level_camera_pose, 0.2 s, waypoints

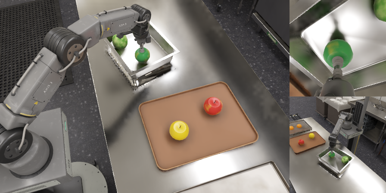R -47 788 775, 0 100 0, -27 0 96, 0. Camera 1758, -4 84 55, 100 4 0
R488697444500600500473500596000

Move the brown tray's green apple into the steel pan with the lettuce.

R488698444500600500473500596040
